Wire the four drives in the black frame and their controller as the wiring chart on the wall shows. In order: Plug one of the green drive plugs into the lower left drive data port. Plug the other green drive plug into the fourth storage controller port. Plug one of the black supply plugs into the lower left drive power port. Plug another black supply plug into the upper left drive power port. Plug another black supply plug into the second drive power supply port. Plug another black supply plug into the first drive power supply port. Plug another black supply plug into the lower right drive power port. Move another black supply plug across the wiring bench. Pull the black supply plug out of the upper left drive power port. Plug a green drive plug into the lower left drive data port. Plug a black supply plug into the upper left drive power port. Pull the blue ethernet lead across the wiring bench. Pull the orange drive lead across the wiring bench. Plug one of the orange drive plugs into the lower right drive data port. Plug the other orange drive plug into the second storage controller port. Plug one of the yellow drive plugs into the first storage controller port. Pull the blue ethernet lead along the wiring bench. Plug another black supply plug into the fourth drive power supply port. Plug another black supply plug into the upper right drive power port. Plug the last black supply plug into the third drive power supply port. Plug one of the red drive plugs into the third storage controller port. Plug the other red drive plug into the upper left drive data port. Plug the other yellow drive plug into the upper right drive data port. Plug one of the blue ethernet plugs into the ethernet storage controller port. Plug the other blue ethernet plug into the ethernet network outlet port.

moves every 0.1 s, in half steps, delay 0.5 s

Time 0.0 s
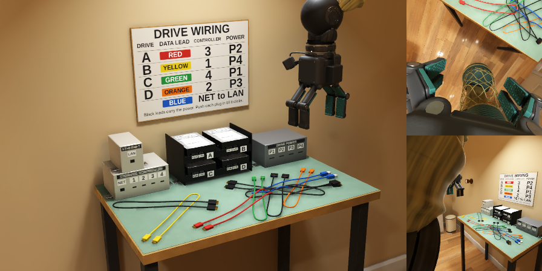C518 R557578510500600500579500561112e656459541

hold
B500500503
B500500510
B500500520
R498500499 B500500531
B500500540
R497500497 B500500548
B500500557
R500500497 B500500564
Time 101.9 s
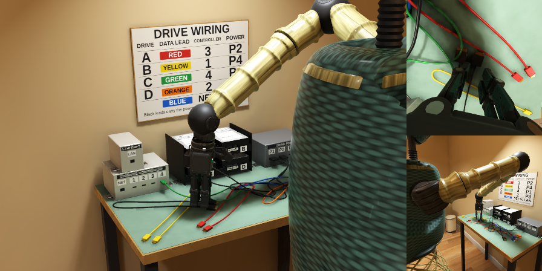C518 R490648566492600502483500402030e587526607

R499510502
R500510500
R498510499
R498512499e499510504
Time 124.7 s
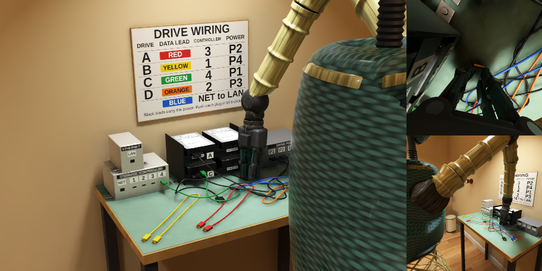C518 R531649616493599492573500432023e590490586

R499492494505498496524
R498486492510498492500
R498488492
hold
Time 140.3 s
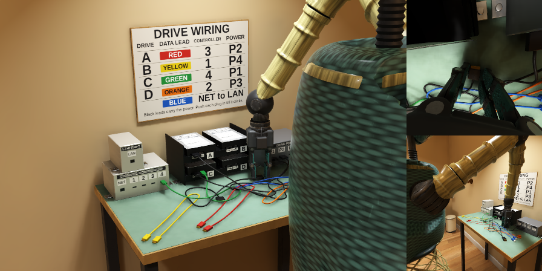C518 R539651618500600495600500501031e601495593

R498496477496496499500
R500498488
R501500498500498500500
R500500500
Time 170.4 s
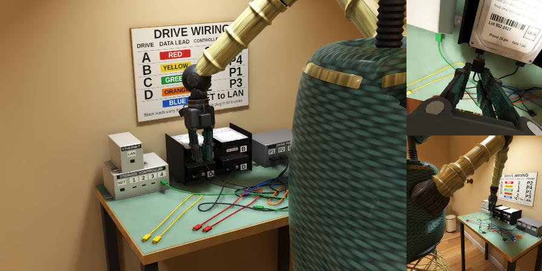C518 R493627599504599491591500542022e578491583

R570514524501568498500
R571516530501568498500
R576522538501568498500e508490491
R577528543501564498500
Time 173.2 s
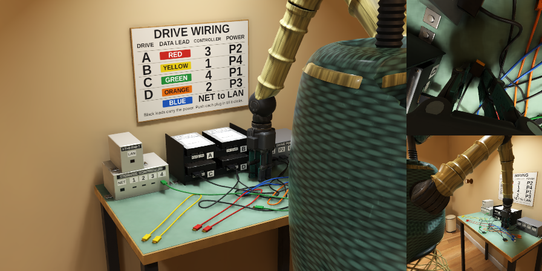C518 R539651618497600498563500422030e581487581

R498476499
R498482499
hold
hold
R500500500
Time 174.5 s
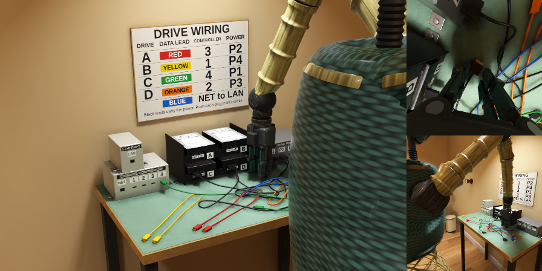C518 R539648618497600498563500422030e583485579

R499444487500492500509
R498432456498468499500
R498442427497444501513e552458472
R500466416497430501500e550472485
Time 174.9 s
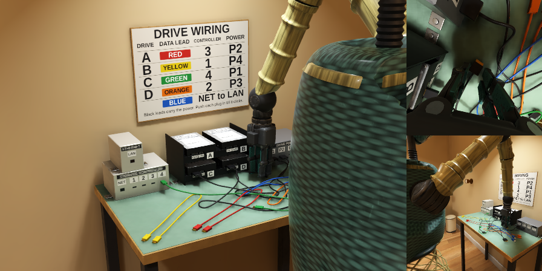C518 R539648617497600498563500422030e583484579

R500492416497422501500
R499502418497418501500
R498502422497416501500
R500502426498418499500e517502506
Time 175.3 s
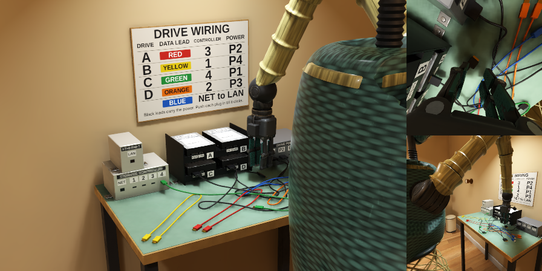C518 R539638613497600497571500430038e587478574

R503504430500420500500e514504507
R502506432499420502500
R500508431497418501500
R499516428498418499500e486510507
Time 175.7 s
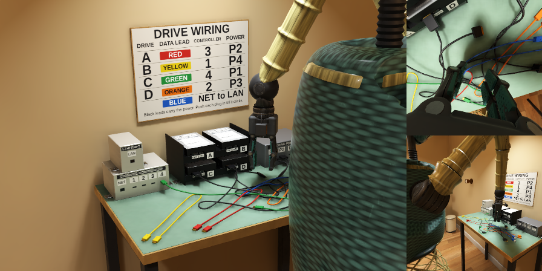C518 R538634595499600495598500479043e595473572

R498526430500422500500e470512506
R496536440500434500500
R496540452500450500500
R496536469499468502500
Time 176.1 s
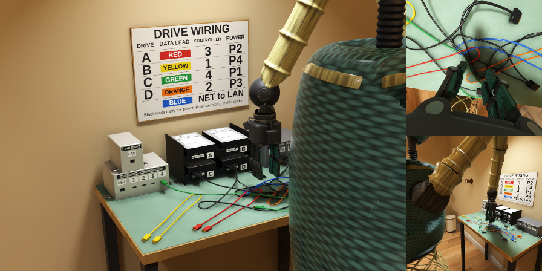C518 R539635580502600495592500540043e597473572

R498528482497484501500
R500516493498494499500
R499506497
hold
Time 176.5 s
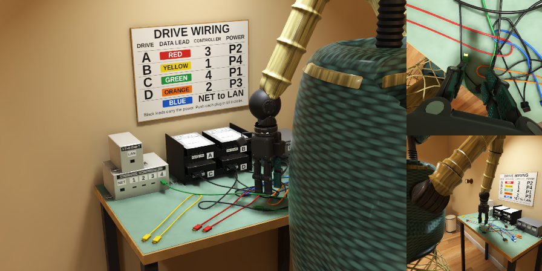C518 R538640565505600497555500583043e590476573

hold
hold
hold
hold
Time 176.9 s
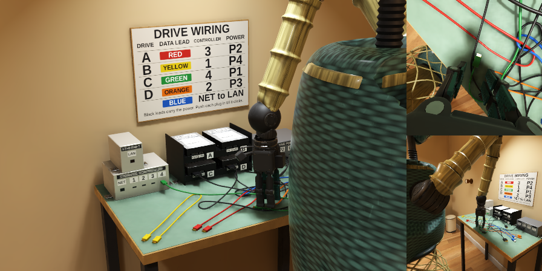C518 R538647561505600497541500591043e581479573

R500500500
hold
hold
hold
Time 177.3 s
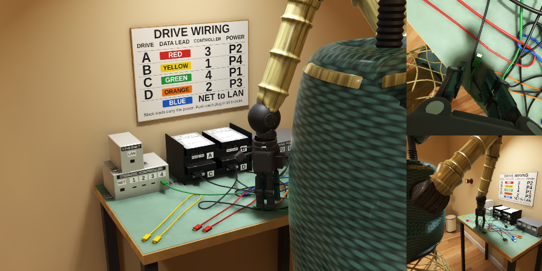C518 R538647561505600497541500591043e581479573

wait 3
R498502499500502500479
R498506496500506500500
R497508493499510497500
R497510493499508497500
R499510497500504500500
R500510500e491506503
R500508500
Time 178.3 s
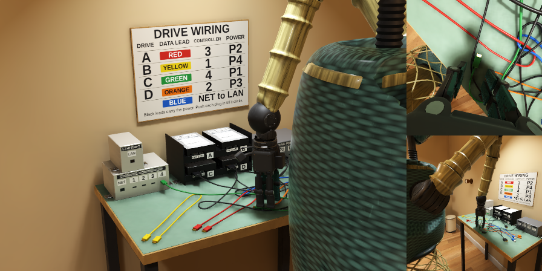C518 R538647561505600497541500591042e581479573

R500506500
hold
hold
R500500500500500500486
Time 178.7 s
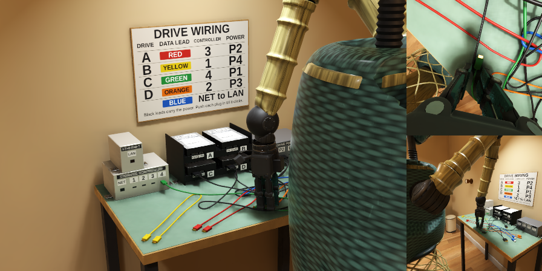C518 R537649560506600497546500589022e577480572

hold
hold
hold
hold
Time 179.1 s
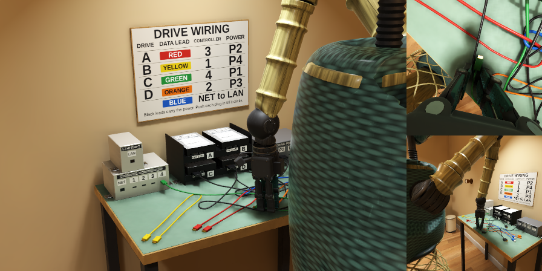C518 R537651560506600497546500589022e576481573

hold
hold
hold
hold
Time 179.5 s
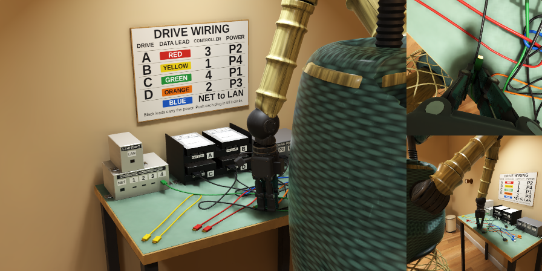C518 R537651560506600497546500589013e576481573

hold
R503478499
R507452500500498500500
R516428501500494500500
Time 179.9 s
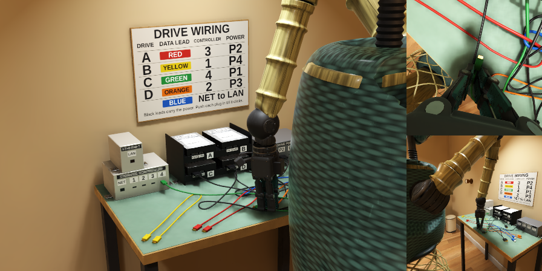C518 R537651560506600497546500589013e576481573

R521416501500486500500e617466500
R514418500500472500500
R501434491498458499500
R475472476499448497500
R448508463501442498500e451522516
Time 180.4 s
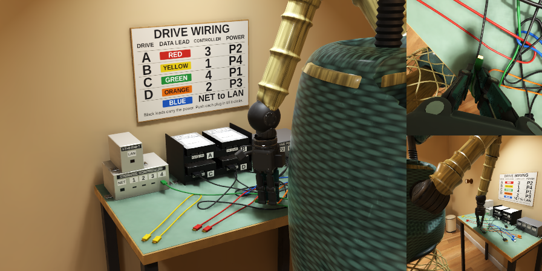C518 R538644560506600497545500589013e582478572

R432536458500446500500
R430550457500456500500
R436560458499468502500
R445566464499478502500e395542500
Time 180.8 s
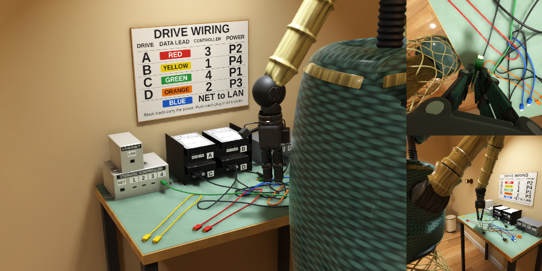C518 R540628559506600498522500597013e604472572

R459562475499488502500e415540499
R475552484499494502500e434532495
R487536491e456520495
R493522496502500501513e472512496
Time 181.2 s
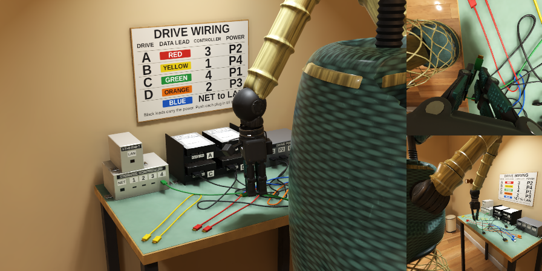C518 R526636550508600502486500599013e587478574

R499510497e488506497
R501504498e497502498
R500500500e500498500
hold
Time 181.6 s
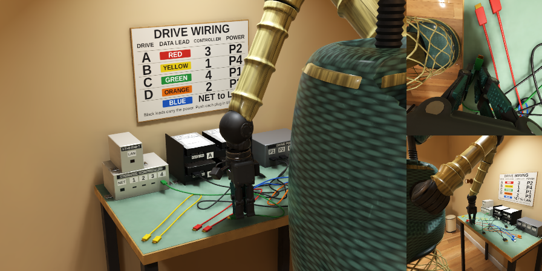C518 R518648545507600501477500597013e568486574

hold
R500498500500500500518
R500488500
R500480500
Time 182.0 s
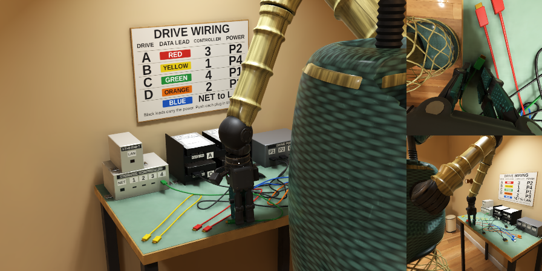C518 R518651545507600502478500597026e564488573

R501486498
R501496498
hold
hold
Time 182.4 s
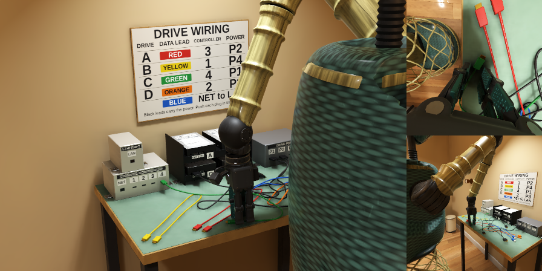C518 R518650545507600502478500597033e564488573

hold
hold
hold
hold
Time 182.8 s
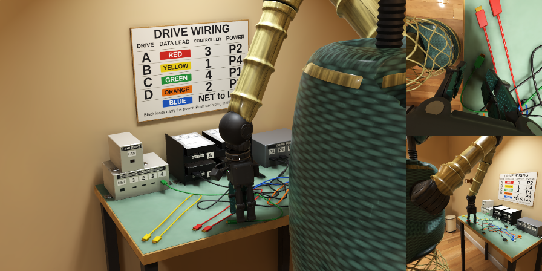C518 R518648545507600502478499597044e567486573

R498500499499506497476
R498502496499520494500
R496504495500528493500
R497504493501532491500
R498504496501526491500
R498508499
R500510500
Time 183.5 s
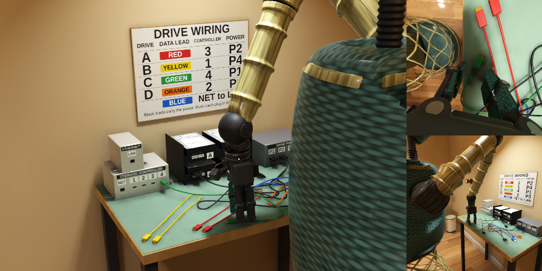C518 R518648545508600502479500598040e567486573

R500510500
R498510499
R498512499
R500506500
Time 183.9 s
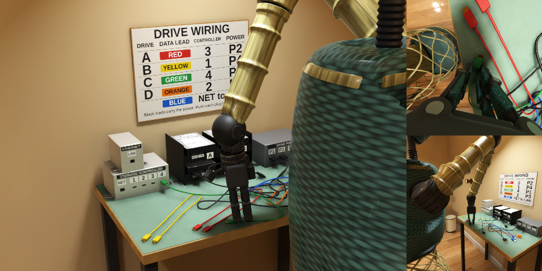C518 R517649544514599500501500600020e563487572

R500500500
hold
hold
hold
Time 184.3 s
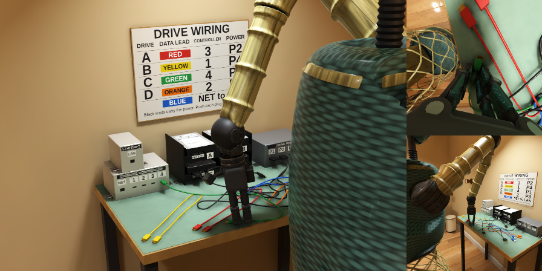C518 R517651544514599500501500600020e560489572

hold
hold
R501500498500500500487
hold
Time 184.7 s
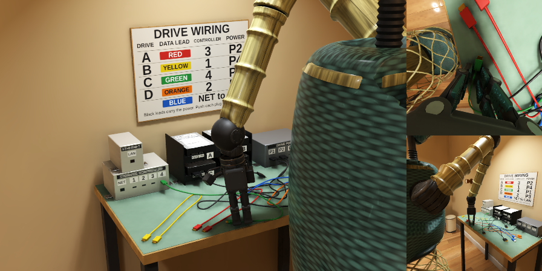C518 R517651544514599500501500600020e560488571

hold
hold
hold
hold
hold
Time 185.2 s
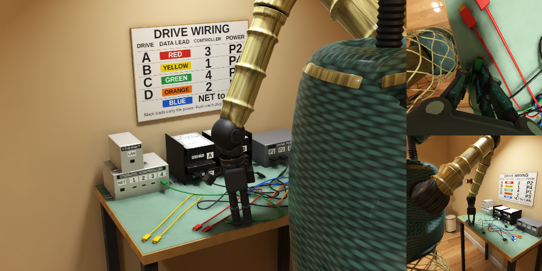C518 R517651544514599500501500600014e560488571

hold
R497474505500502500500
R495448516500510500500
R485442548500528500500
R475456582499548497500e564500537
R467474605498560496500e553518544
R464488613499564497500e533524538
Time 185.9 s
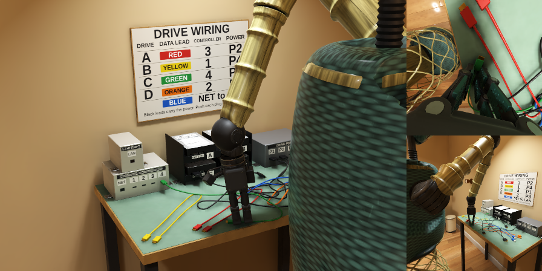C518 R517651544514599500501500600013e560488571

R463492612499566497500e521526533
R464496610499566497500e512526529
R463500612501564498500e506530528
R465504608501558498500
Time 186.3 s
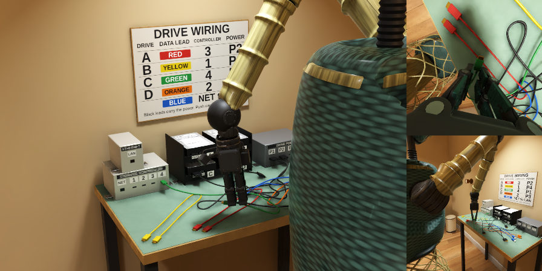C518 R514640553514599497522500598014e573485575

R469506592500546500500
R475508572500534500500
R482510550502522501500
R488510533502512501500
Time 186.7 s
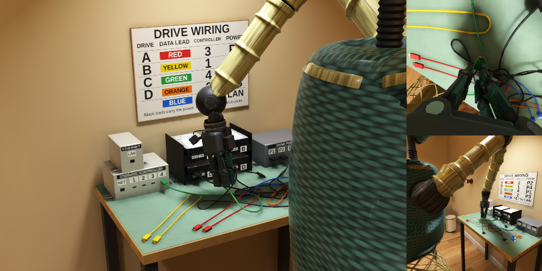C518 R507638578513598488565501576013e579491583

R494504513500506500500
R498500503
hold
hold
